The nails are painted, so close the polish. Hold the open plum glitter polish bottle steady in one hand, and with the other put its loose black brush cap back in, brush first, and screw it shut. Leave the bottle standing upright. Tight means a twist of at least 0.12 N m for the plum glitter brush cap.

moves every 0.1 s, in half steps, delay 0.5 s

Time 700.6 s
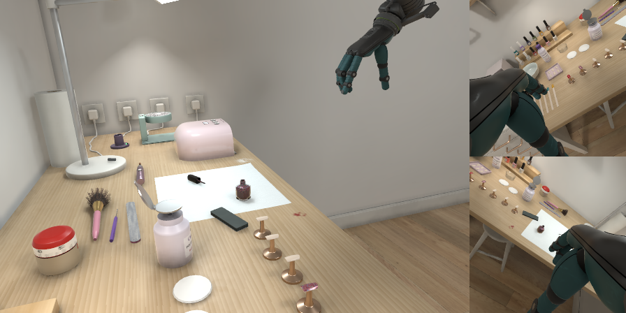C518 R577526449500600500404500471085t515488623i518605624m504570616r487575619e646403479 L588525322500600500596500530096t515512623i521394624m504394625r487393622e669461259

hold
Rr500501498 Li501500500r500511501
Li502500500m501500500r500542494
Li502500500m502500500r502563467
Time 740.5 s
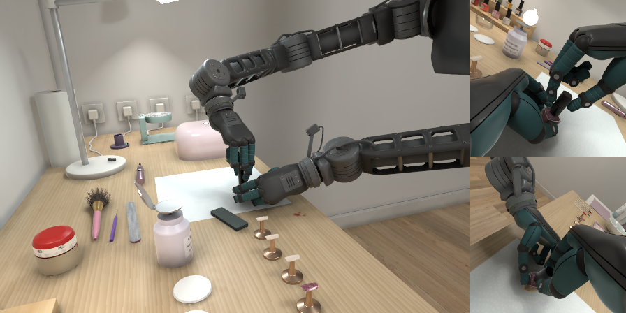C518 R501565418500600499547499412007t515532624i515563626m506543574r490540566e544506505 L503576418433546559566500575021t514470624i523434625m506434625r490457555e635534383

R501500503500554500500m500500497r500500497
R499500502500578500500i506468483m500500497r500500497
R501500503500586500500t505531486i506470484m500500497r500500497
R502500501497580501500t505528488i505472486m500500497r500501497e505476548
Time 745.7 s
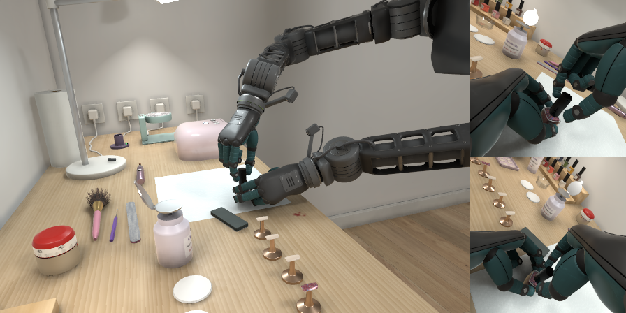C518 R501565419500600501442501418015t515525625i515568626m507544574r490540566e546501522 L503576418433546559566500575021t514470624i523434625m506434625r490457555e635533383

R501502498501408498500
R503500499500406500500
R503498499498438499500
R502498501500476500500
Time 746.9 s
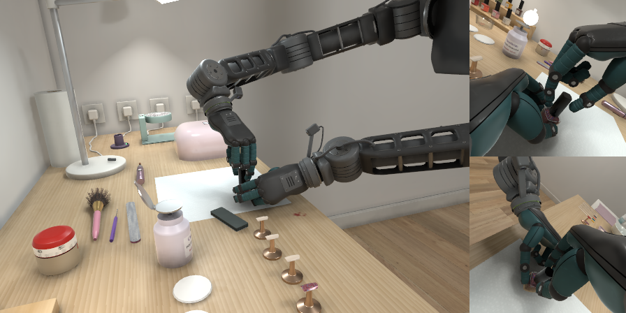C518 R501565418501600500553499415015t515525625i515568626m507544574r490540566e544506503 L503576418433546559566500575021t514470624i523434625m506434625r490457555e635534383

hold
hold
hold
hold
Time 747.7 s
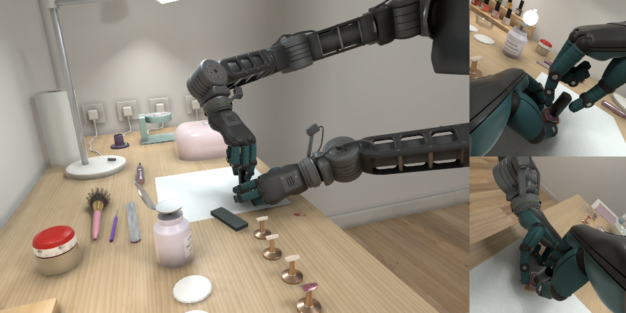C518 R501565418501600500553500415015t515525625i515568626m507544574r490540566e544506503 L503576418433546559566500575021t514470624i523434625m506434625r490457555e635534383

Rt500505500i500494500
Rt501505499i501494499
R500500500500502500500t502517494i503484494m500500498r500501498
R500500500500512500500t503528488i505474487m500500497r500500497
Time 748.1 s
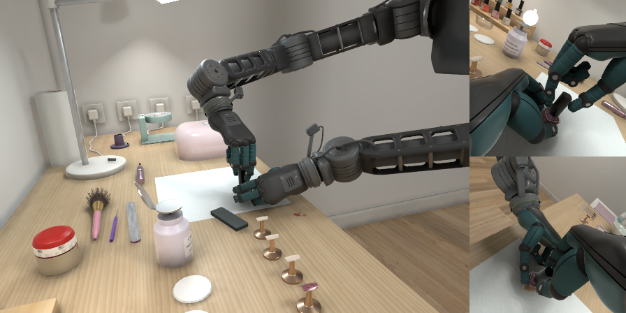C518 R501565418501600500551500414011t515528625i515565626m507544574r490540566e544506503 L503576418433546559566500575021t514470624i523434625m506434625r490457555e635534383

R500500500500528500500m500500497r500500497
R500500500500556500500i504474488m500500497r500500497
R501500503499580502500t504530486i505472486m500500497r500500497e506482572
R501500503499586502500t505529487m500500497r500500497
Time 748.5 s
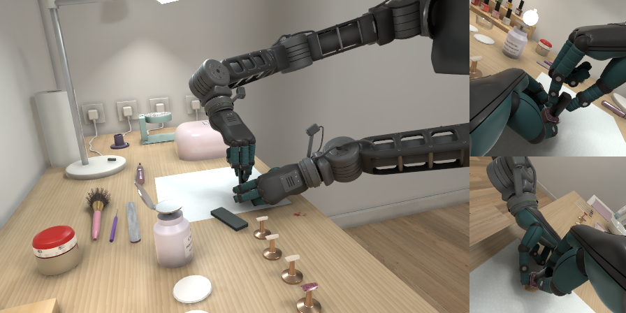C518 R501565418501600500549500413004t515533625i516560626m507544574r490540566e544506505 L503576418433546559566500575021t514470624i523434625m506434625r490457555e635534383

R502500501498580499500t506527488i503474487m500500497r500501497
R501500498498574499500t507526489i504475489m500500497r500501497
R501500498498574499500t506524490i503477490m500500497e506496522
R500500500500574500500t507523490i503478490m500500497r500501498e510522513
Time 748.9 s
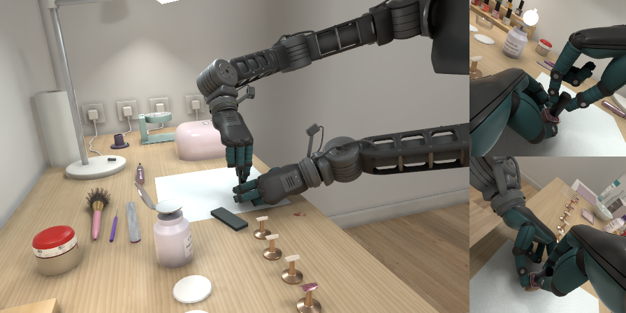C518 R501565418500600500523500403002t513535624i517559625m507544570r490540562e545506510 L503576418433546559566500575021t514470624i523434625m506434625r490457555e635533383

R501500498500578500500t506521492i503480492m500501498e512546498
R499498497499590502500t506520492i503481492r500501499e513560484
R498498499499600502500r500501499
R498498499499604502500i502480492
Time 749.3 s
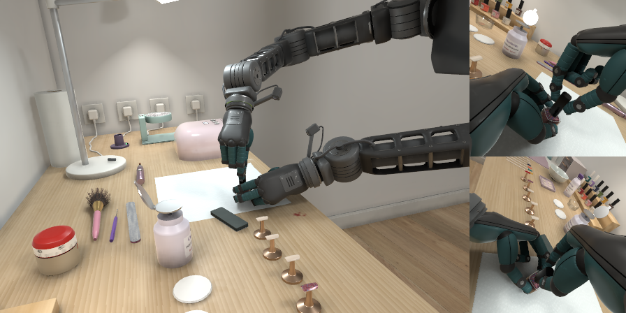C518 R501565419500600500468500405002t513535624i517559625m507544566r490541558e546502521 L503576418433546559566500575021t514470624i523434625m506434625r490457555e635533383

R498496499499588502500t506523491i504478491
R498496499501552503500t506525490i504477490
hold
Rt506524490
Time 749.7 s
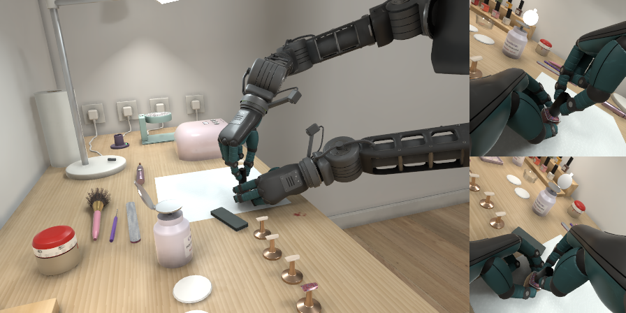C518 R502566419501600500421501439003t514535624i516559625m507545563r490543556e548509522 L503576418433546559566500575021t514470624i523434625m506434625r490457555e635533383

R500498500500500500500
R501498498
Rt505523491i499478490
hold
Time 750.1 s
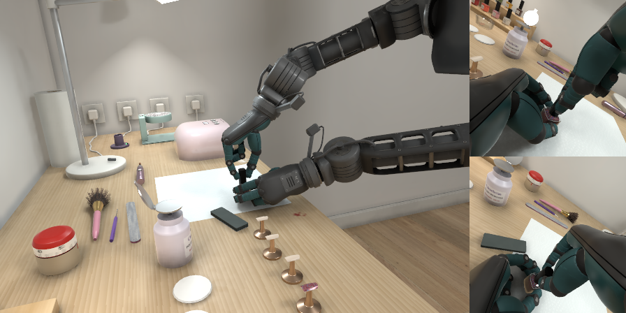C518 R502566419500600500401500484003t515534624i519559625m507545563r490543556e548515513 L503576418433546559566500575021t514470624i523434625m506434625r490457555e635533383

Rt503514495i497486494
Rt502502500i496497499
Rt502498500i499502500
Rt503497500i501504500
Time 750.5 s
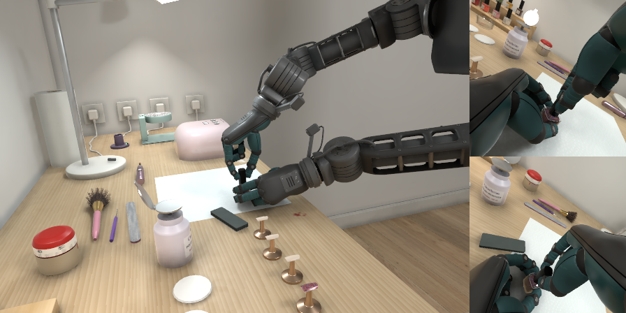C518 R501566419500600500401500484002t515535624i521559625m507545563r490543556e548515512 L503576418433546559566499575021t514470624i523434625m506434625r490457555e635533383

Rt502494500i499508500m500499502r500499502
Rt501493500i497507500m500499505r500499505
Rt500495500i497505500m500498507r500497506
Rt500498500i497502500m499499507r500498506
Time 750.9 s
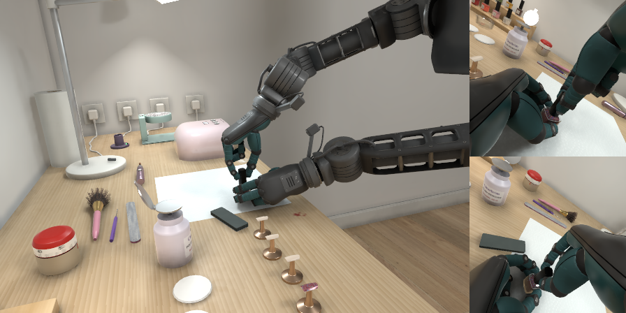C518 R501565419500600500401500484004t513533624i520559625m507545563r490543556e548515512 L503576418433546559566499575021t514470624i523434625m506434625r490457555e635533383

R502502501500494500500i497501500m499500505r500499505
R502500501501480498500t500501500i497500500m500501503
R501500503501458498500r500500502
R499502502501428498500m500500501
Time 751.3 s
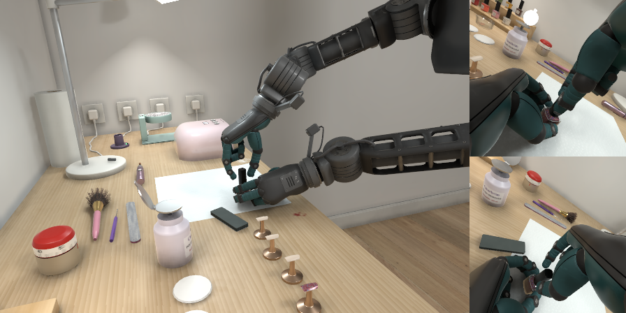C518 R501565418500600500401500484014t515526624i519567625m507544567r490542559e548515512 L503576418433546559566500575021t514470624i523434625m506434625r490457555e635533383

R501502503500408500500m500500501
R500500500500406500500e498466539
R500500500498412499500
R498498499498418499500
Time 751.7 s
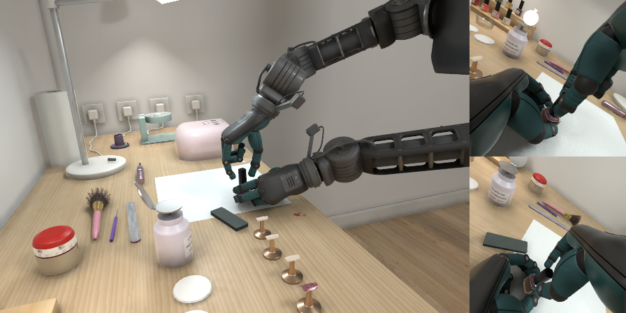C518 R502565418501600500403501475015t515526624i516568625m506544573r490540565e548515513 L503576418433546559566500575021t514470624i523434625m506434625r490457555e635533383

R502500501499420497500
R500500500500420500500
R500500500500416500500
R503500499500412500500
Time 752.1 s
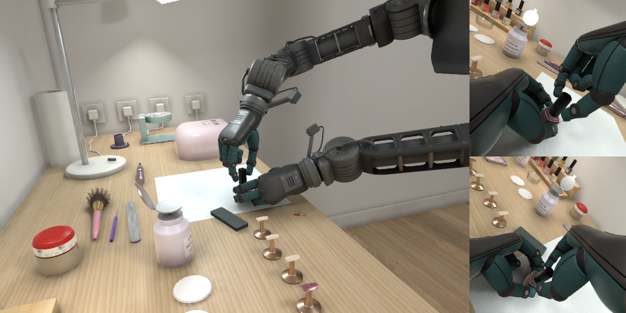C518 R501565419500600501435501424015t515526624i515568625m506544574r490540566e549510522 L503576418433546559566500575021t514470624i523434625m506434625r490457555e635533383

R503500499500430500500
R503500499500464500500
hold
hold
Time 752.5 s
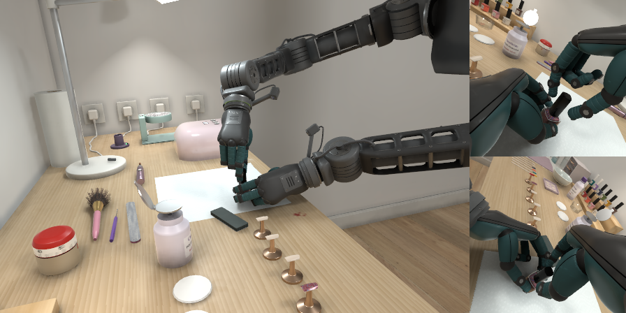C518 R501565419500600500486500401015t515526624i515568625m507544574r490540566e548509521 L503576418433546559566500575021t514470624i523434625m506434625r490457555e635534383

hold
hold
hold
hold
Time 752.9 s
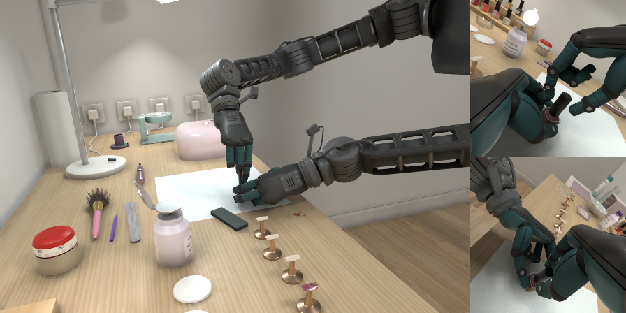C518 R501565418500600500524500403015t515526624i515568625m507544574r490540566e546511512 L503576418433546559566500575021t514470624i523434625m506434625r490457555e635534383

hold
hold
hold
hold
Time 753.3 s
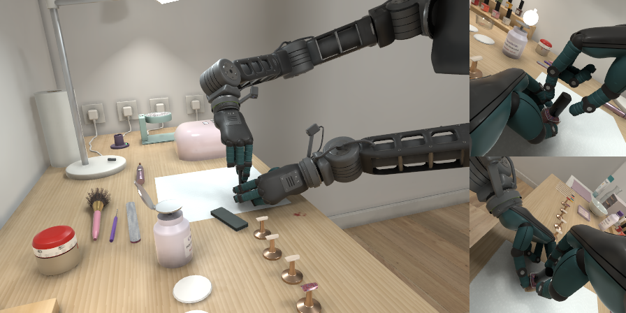C518 R501565418500600500524500403015t515526624i515568625m507544574r490540566e546510512 L503576418433546559566500575021t514470624i523434625m506434625r490457555e635534383

hold
hold
hold
hold
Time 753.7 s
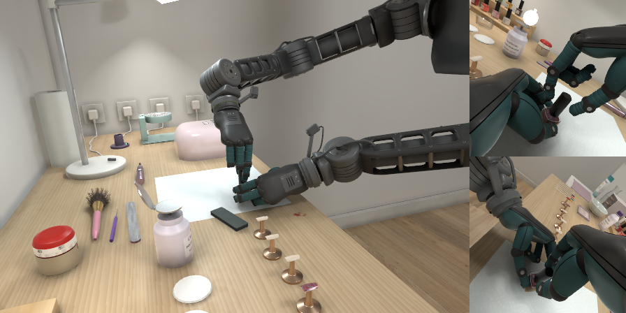C518 R501565418500600500524500403015t515526624i515568625m507544574r490540566e546510512 L503576418433546559566500575021t514470624i523434625m506434625r490457555e635534383

R500500500500482500500t500504500i500495500
R500500500500464500500
R501498498500456500500t500504500i500495500
R503500499500458500500t500504500i501494500
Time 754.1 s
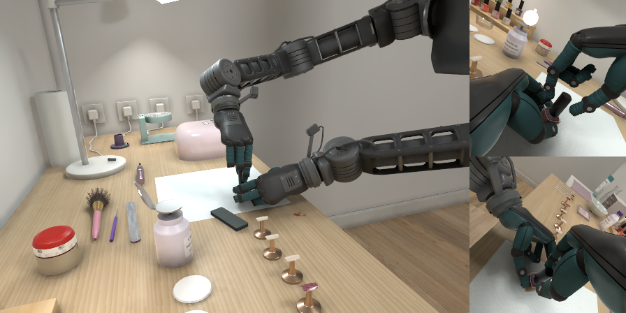C518 R501565418500600500524500403015t515526624i515568625m507544574r490540566e546510512 L503576418433546559566500575021t514470624i523434625m506434625r490457555e635534383

R503500499501472498500i501495500
R500500500t500504500i501494500
Rt500505499i501493498
Rt501519493i503480492m500500498r500501498
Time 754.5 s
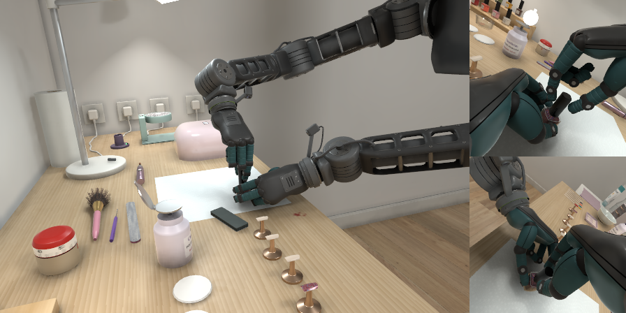C518 R501565418500600500539500408009t515529624i515564626m507544574r490540566e546511509 L503576418433546559566500575021t514470624i523434625m506434625r490457555e635534383

Rt503531486i506469484m500500497r500500497
Rt504534483i507467481m500500497r500500497
Rt504534484i507465481m500500497r500500497 Lt502467486i499519493
Rm500500497r500500497
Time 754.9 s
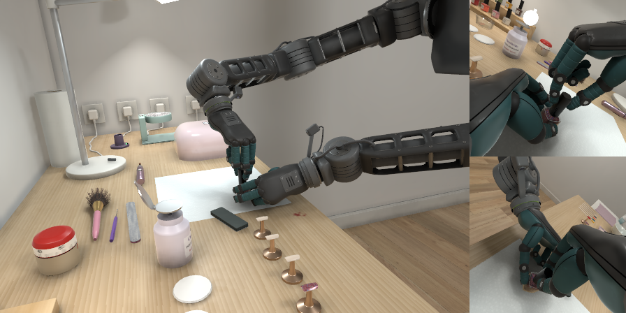C518 R501565418501600500554499416005t515532625i516560626m507544574r490540566e545510502 L503576418433546559566500575021t514470624i523434625m506434625r490457555e635534383

Rm500500497r500500497
Rm500500497r500501497
Lt501469487i497517494m500516494
Rm500500497r500501498
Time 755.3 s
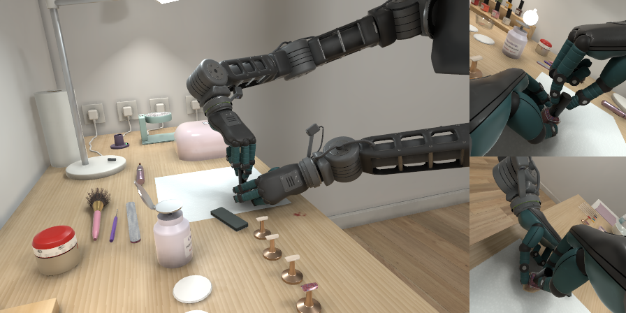C518 R502565418501600500554500416002t515534624i516558625m507544571r490540563e545510502 L503576418433546559566500575021t514470624i523434625m506434625r490457555e635534383

hold
Ri507466481m500500497r500501498 Lt501470488m498516494
Lt502471488m498515494
R500500500500502500500 Li497516494
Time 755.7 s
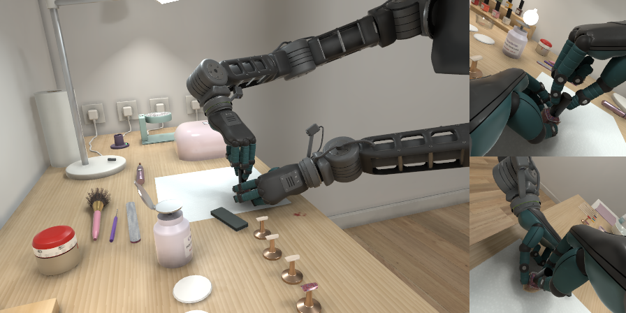C518 R502565418501600500553499415002t515534624i516558626m507544567r490541559e545510502 L503576418433546559566499575021t514470624i525434625m506434625r490457555e635534383

R500502500500524500500e501496529
R502502501500550500500
R501502503500566500500 Lt502469487i497518494m500516493
R501502503499568502500
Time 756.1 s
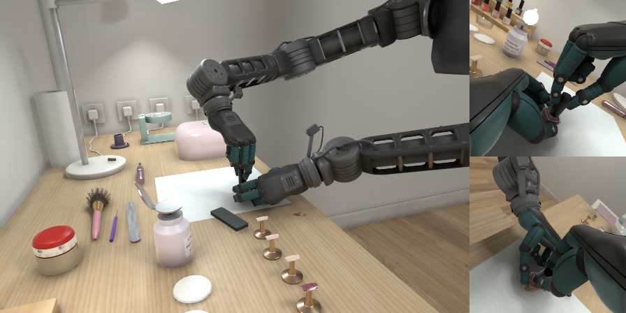C518 R502565418501600500553499415002t515534624i516558626m507544564r490542556e545510502 L503576418433546559566499575021t514470624i525434625m506433625r490457555e635533383

R502502501499568502500 Lt503468486m499517493
R502500501500570500500
R502500501498570499500
R500500500498568499500t506534483m500501499r500501500e503484528
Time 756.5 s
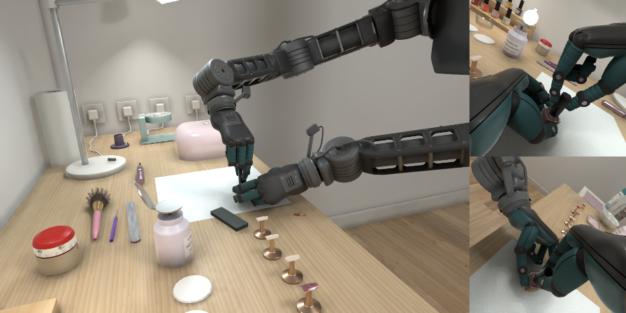C518 R501565418501600500533500406002t515534624i516558625m507544563r490543556e546510507 L503576418433546559566499575021t514470624i524434625m506433625r490457555e635533383

R500500500500556500500
R500500500500540500500t506532485i507468483 Lt503469487
R500500500500532500500t506529487i506471485
R500500500500530500500t505521492i504478491m500500499r500500499
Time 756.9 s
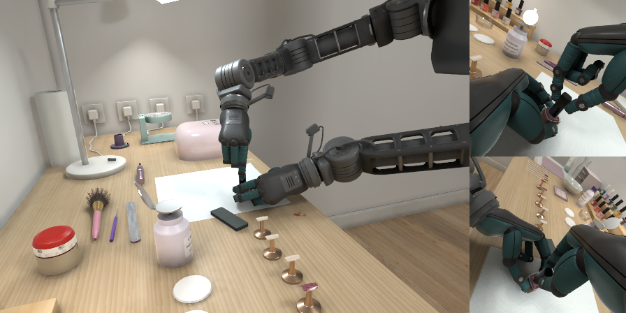C518 R501565419500600500485500401002t514534624i516558625m507544563r490543556e547509519 L503576418433546559566500575021t514470624i523434625m506433625r490457555e635533383

R500500500500530500500t504516495i503483494
R502500501500530500500
R502500501500530500500t505518494i502482493
R500500500500530500500t506519493m500500501
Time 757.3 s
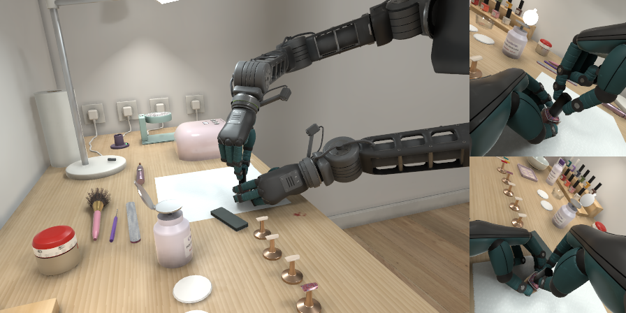C518 R501565419500600500452500413003t514534624i516558625m507545563r490543556e548507523 L503576418433546559566500575021t514470624i523434625m506434625r490457555e635533384

R500500500500530500500t507521492i503480491r500500501
R500500500500530500500t508525490i504477489
R500500500500530500500t509528488i505474487
R500498500500530500500t511532486i506472486
